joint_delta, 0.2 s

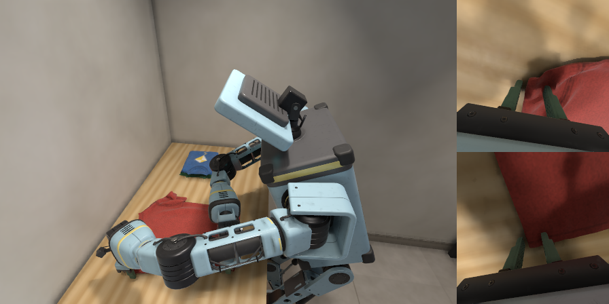R joints 91 -18 -101 87 -111 89 108, 271 167 800, 0 -5 -100, -1 -100 5, 33. L joints 107 25 -111 60 -81 65 38, 618 227 795, 1 -5 -100, 9 -100 5, 41. Torso joints 432. Base. Camera 205 697 1650, 11 -84 -54, -99 -14 1

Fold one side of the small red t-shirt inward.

R499500498498499498499500 L497497500495500499497501 B500500500
